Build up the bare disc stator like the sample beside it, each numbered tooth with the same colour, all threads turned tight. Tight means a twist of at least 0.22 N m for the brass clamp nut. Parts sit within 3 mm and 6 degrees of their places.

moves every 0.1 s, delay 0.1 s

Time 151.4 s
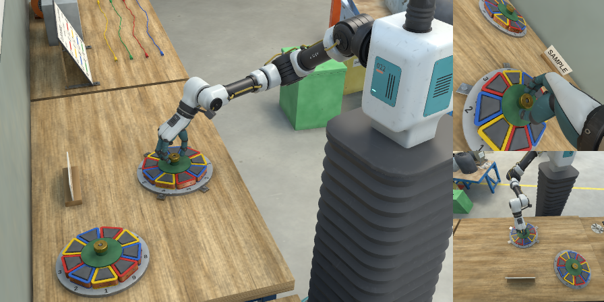C535 R460758616500600501423500436039t515520625i524574625m506574625r490540566l478539559e552702660

R500498500500465500500
R501498500500462500500
R501498499500460500500
R501498499500460500500
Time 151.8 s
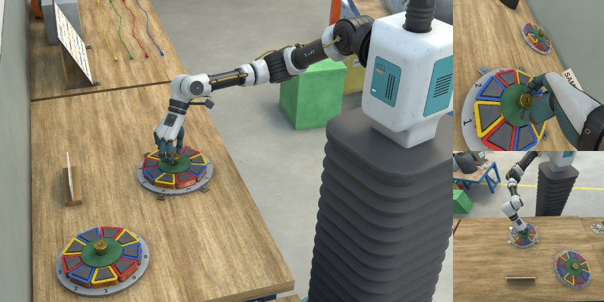C535 R460758616500600501457501410039t515520625i524574625m506574625r490540566l478539559e546701655

R500498498500461500500
R501498499500465500500
R502498498500471500500
R502498499501482499500
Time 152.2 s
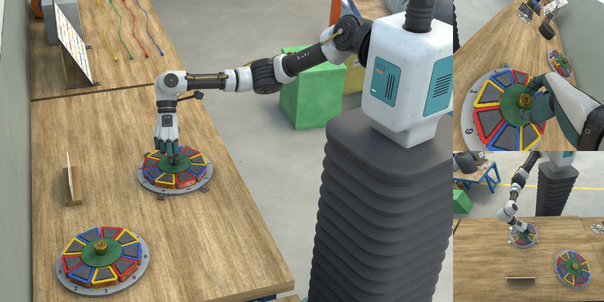C535 R460758616499600500509500400039t515520625i524574625m506574625r490540566l478539559e534702640

hold
hold
hold
hold
